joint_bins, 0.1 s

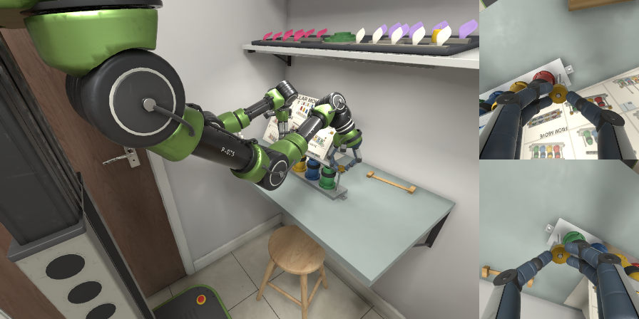R joints -12 42 66 -36 -91 -116, 724 -150 993, 0 2 -100, -54 84 1, 18, tips 0 -18 143, 12 16 145, -12 17 145. L joints -9 42 66 -36 -91 -117, 726 182 994, -1 -2 -100, 50 87 -2, 19, tips 0 19 144, 12 -17 145, -12 -17 145. Torso joints 665. Base. Camera 51 -568 1484, 43 74 -52, 84 -54 -8

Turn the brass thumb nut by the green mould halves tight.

128 134 117 128 118 146 8 128 120 131 128 135 131 128 135 131 129 125 134 138 135 108 8 128 135 131 128 122 130 128 123 130 128 128 128 128
